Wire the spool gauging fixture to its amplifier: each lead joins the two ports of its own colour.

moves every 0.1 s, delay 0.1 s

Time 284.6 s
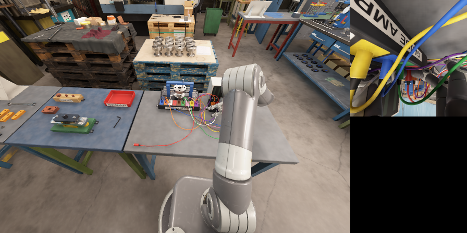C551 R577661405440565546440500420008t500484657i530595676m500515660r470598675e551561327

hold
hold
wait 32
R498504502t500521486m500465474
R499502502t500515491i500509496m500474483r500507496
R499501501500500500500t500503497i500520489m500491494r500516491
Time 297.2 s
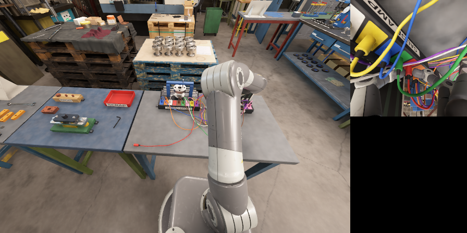C551 R578658405462586535430498429017t500479658i530624657m500520660r470624657e535558323

R503480497t500500499m500499500
R502475498t500501500
R498470502
R493465507
R488456511
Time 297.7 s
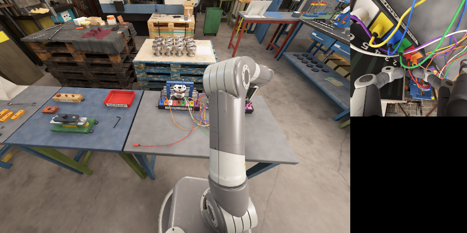C551 R577643405462586535430498429016t500479658i530624657m500519660r470625657e534552318

R484448513
R478448508500499500500
R471454501500497501500e489488482
R462469489500495502500
R454485477500493502500
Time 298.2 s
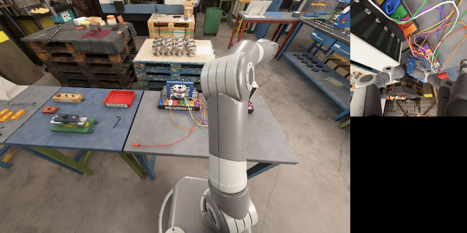C551 R563618407460585534433497426016t500479658i530624657m500519660r470625657e529545307

R451496469500491502500
R451501467500491502500
R452504468500491503500
R451504467499491503500
R452503466499491502500
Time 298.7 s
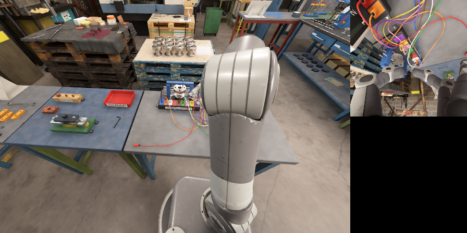C551 R535618389452583527445496416016t500479658i530624657m500519660r470625657e526534286

R452502466499491502500
R451503467499491503500
R452503467499491503500
R452503467500491502500
R452502467500491502500
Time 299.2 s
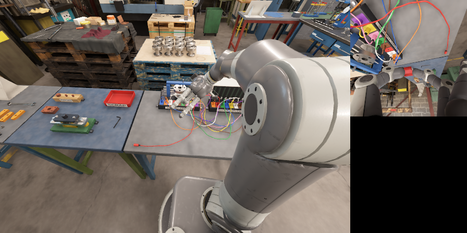C551 R511620373445581519458494409016t500479658i530624657m500519660r470625657e534529269

R451502467499491503500
R451503467499491503500
R451503467500491502500
R452503467500491502500
R453508467500491503500
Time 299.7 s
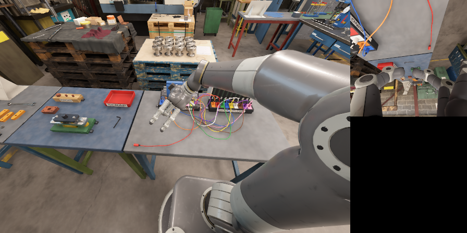C551 R481621352439579509476492403016t500479658i530624657m500519660r470625657e549527260

R453513469500492503500
R455520471500493502500
R458529473500494502500
R462537476500496502500
R467543480500498501500
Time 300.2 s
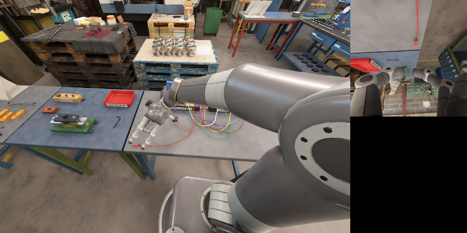C551 R457635336436577501488492401016t500479658i530624657m500519660r470625657e539527262

R473546484500499501500e451506510
R478546488500499501500e450509510
R484539491e458510509
R490530495
R493520497
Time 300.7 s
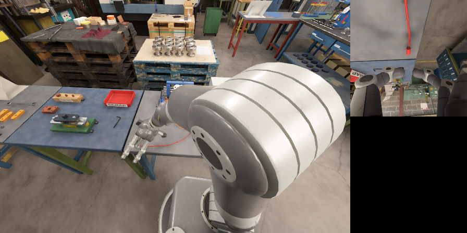C551 R445657330435576500490491401016t500479658i530624657m500519660r470625657e516532267

R496512498
R499505499
hold
hold
hold
R500504500
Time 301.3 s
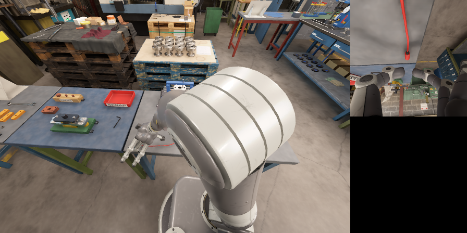C551 R444660329435576500490492401016t500479658i530624657m500519660r470625657e512533268

R499510501
R499514501
R499515501
R500515500
R500515500
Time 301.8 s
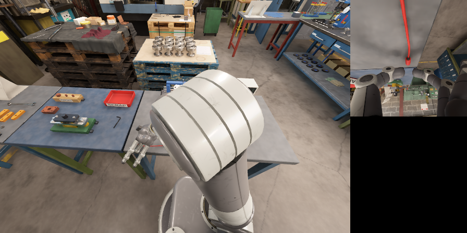C551 R444665329435576500490491401016t500479658i530624657m500519660r470625657e507535270

R500513500
R500510500
R500507500
R500504500
hold
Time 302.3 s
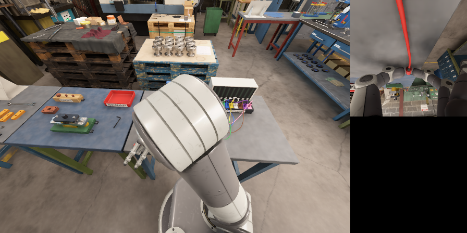C551 R444672329435576500490491401016t500479658i530624657m500519660r470625657e501539273

hold
Rt500504500m500495500
hold
Rm500495500
Rt500499500m500499499
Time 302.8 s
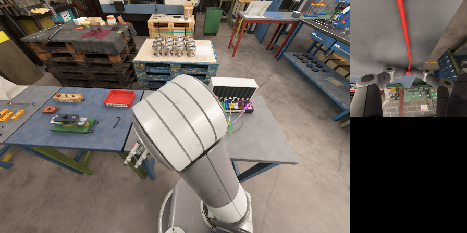C551 R444672329435576500490492401010t500482658i530624657m500515661r470625657e501539273

Rt500507496i500497503m500486492r500496503
Rt500515491i500493506m500474482r500493506
Rt500521486m500467475r500493506
Ri500492506r500492506
Rt500523485i500492506m500466474r500492506
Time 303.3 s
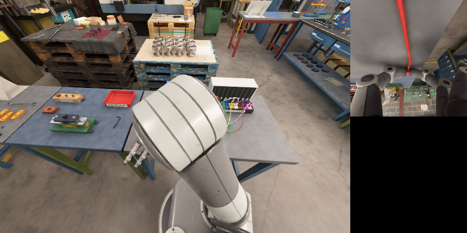C551 R444672329435576500490492401008t500483657i530617663m500513660r470617663e501539273

R501499500i500492506r500492506
R501495499i500492505m500465473r500492505
R502491499t500521485i500492505m500466474r500492505
R504486500t500518488i500492505m500470478r500492505
R506482500t500515491i500492505m500475483r500492505
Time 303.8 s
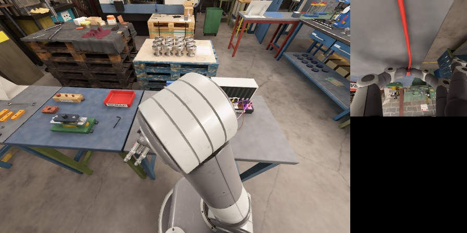C551 R445668329435576500490492401007t500483658i530605672m500514661r470605671e505537272

R507480499t500512493i500491504m500479487r500491504
R508482499t500510494i500494503m500482489r500493504
R507486499r500495502
R505490499i500497501r500496501
R503495500i500498500r500499500
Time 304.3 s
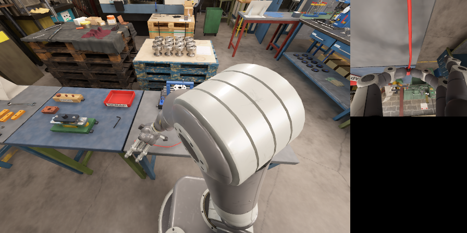C551 R448660329435576500490492401007t500483658i530596676m500514661r470594677e516532268

hold
hold
R500500500
hold
R501497501500499498500
R503491504500499496500
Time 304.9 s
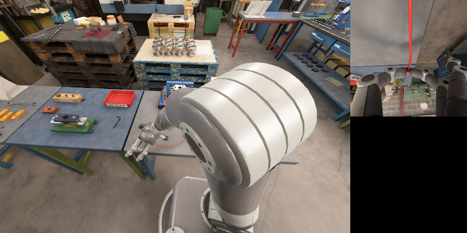C551 R449659329436577500490492401007t500483658i530595676m500514661r470595676e516532268

R507483508501498493500
R510475513502496490500
R510473515503495489500t500513492m500478486e512496490
R509477513503496490500t500515490m500475483e505498491
R507480511502497491500t500517489m500472480e502499493
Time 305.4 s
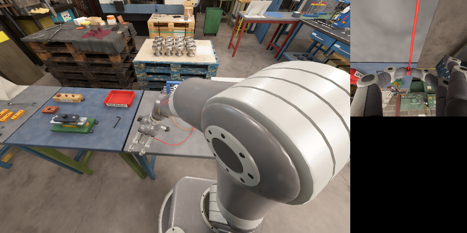C551 R453649334447585499495496400007t500483658i530595676m500514661r470595676e523530264

R507481511502498491500t500519487m500469477e502499496
R508482511502498491500t500521485m500466473e498500495
R510477514502496489500t500522484m500465472e486502491
R515467522503494484500e474506490
R520461532505493479500e461510493
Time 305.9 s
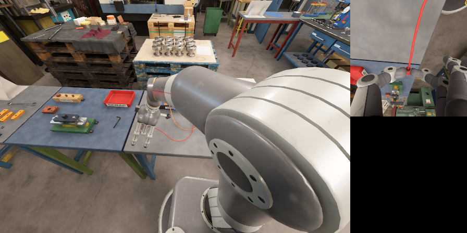C551 R459636342465594500501501400007t500483658i530595676m500513661r470595676e519530260

R522465538505492476500e453515501
R523473543505492476500e450520512
R524483547505492476500
R525489550506491476500
R525494552506491476500
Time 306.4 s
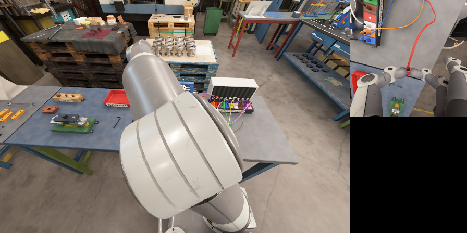C551 R473621365507599508518507402007t500483658i530595676m500513661r470595676e494541267

R525496553506492476500
R526497553506492476500
R526498553506492476500
R526498553506491476500
R525502552506491477500
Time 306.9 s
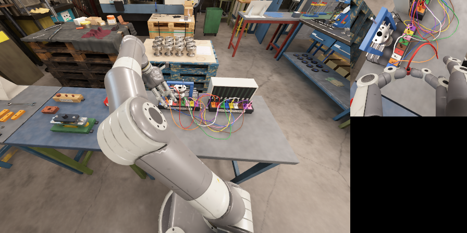C551 R488618394547585522536504407007t500483658i530595676m500513661r470595676e478559285

R525512550506492478500
R522527542505493481500
R514545526504495487500
R507555510503498494500
R502557498501503498500
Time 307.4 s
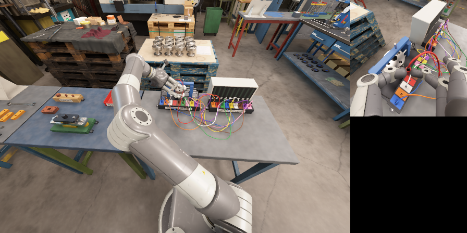C551 R499632415569564534546497412007t500483658i530595676m500513661r470595676e468578295

R500549492500507500500t500524484m500464471
R499534489500511500500
R499518488500511500500
R499509492500508501500
R499504495500505501500t500522485i500498501m500465473r500498501
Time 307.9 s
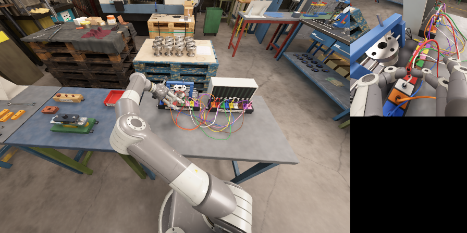C551 R499650410574563524532497405007t500484658i530595676m500514661r470595676e465589299

Rt500519487i500494503m500469478r500494502
Rt500516490i500492503m500473483r500493503
Rt500513493i500494502m500478487
Ri500501500m500479487r500499500
Rt500513492i500504499r500503499
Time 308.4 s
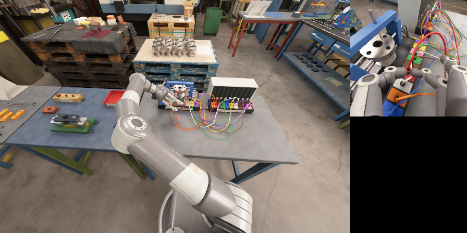C551 R499651410575563521529498404007t500484659i530588679m500513662r470588679e465589299

Ri500505498r500505498
hold
hold
hold
R501503500500500499500
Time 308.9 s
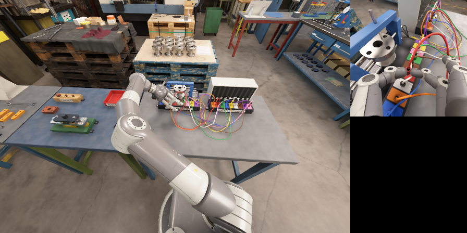C551 R499651410575563521529498404007t500484659i530593677m500514662r470593677e465589299

R501506500
R501507500499500499500i500501500r500502499
R501507499499500499500
R501506500500500499500
R500505500
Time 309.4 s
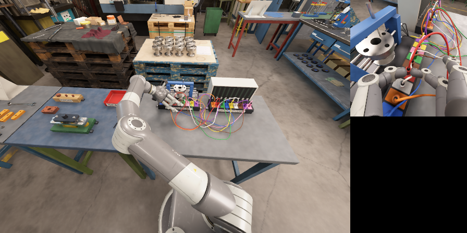C551 R499654410576562521529496404007t500484659i530594677m500514662r470594676e464592300

R500505500
R500505499
R500504499t500514492m500477486
R500504499t500516490m500474483
R500504499t500519488m500471480
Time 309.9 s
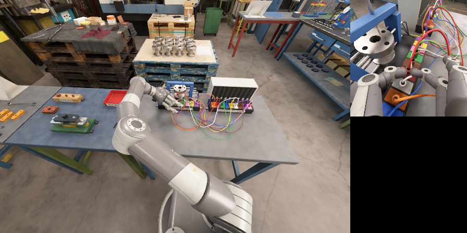C551 R499656410576562521529497405007t500483659i530594677m500513662r470594676e464593300

R500505499t500521486m500468476
Rt500523484m500465473
Rt500525482m500463469
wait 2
R500504499
R500505499
R500506499
R500507499
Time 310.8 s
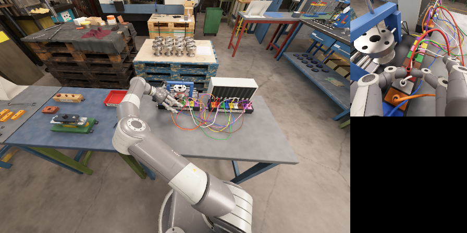C551 R499656410576561521530497405007t500484659i530594677m500513661r470594676e463593300

R500508499
R500509499
R500509499
R501509499
hold
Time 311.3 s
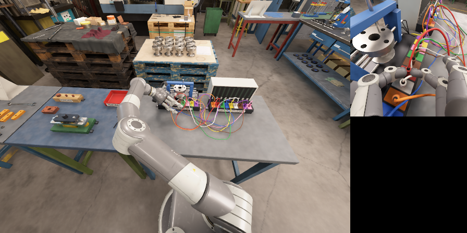C551 R499657410576561521529497405007t500484659i530594677m500513661r470594676e463594300

hold
R500506499t500522484i500503498m500466473r500503499
R500504499t500511491i500515492m500481486r500514492
Rt500498497i500522487m500500496r500521487
R501503500t500493499i500525483m500508499r500521486
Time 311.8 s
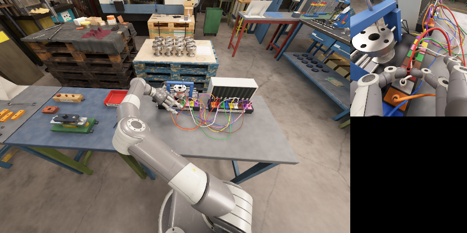C551 R499657410576562521529497404007t500483659i530603672m500513661r470602672e463594300

R500501500t500492500i500517487m500510500r500514490
R499498499t500493501i500510492m500511502r500508494
R498492498t500497500m500508501r500505496
R496487499m500506502r500504497
R495480499m500501501r500503498
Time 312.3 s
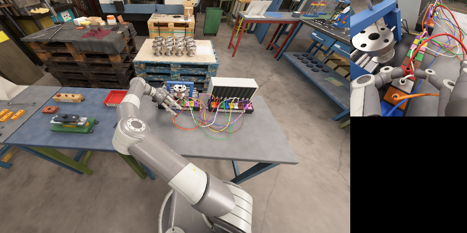C551 R498656409576562521529496404025t500476658i530625657m500524660r470622659e464593300

R495475499m500498500r500502498
R498469499m500497500r500501499
R501463500
R503453501m500498500
R504446499
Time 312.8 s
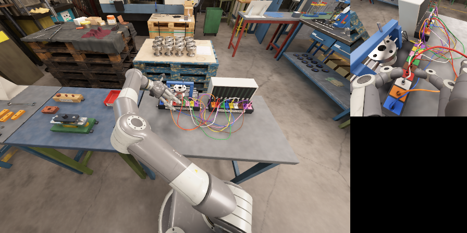C551 R497639409576562521530496405024t500475657i530625657m500522660r470624657e466585298

R505445488500502504500
R506450476499504508500t500501500e516460483
R506463461499506513500e518454472
R506476451498507517500e519453462
R505485447498507518500e522455459
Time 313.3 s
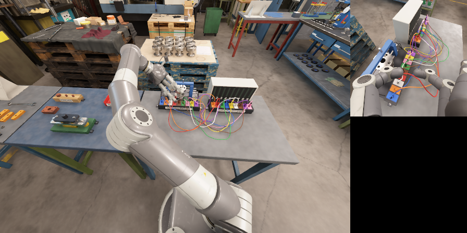C551 R499614396566573516524500403022t500476658i530625657m500521660r470624657e475563285

R506489450498507517500
R505492458498507514500
R504494467498506511500
R502497478498504507500
R501498488499502504500
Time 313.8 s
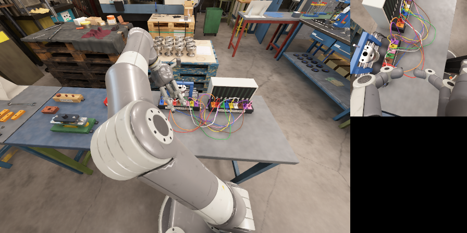C551 R501609373545589509513503401022t500476658i530625657m500521660r470625657e487546269

R500500495
R500500498
hold
hold
hold
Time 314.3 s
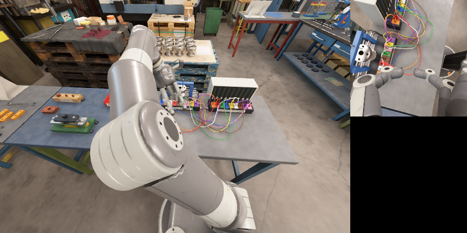C551 R501608371543590508512503401022t500476658i530625657m500521660r470624657e488545268

hold
hold
hold
hold
hold
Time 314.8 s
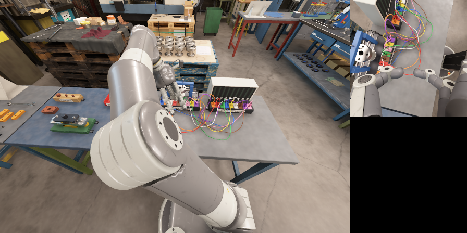C551 R501608371544590508512503401022t500476658i530625657m500521660r470624657e488545268

hold
hold
hold
hold
hold
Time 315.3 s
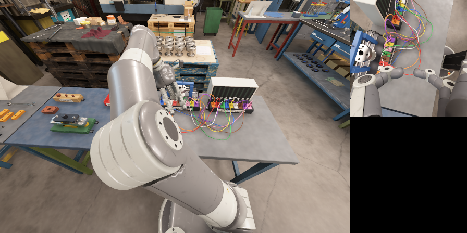C551 R501608371544590508512503401022t500476658i530625657m500521660r470624657e488545268

done
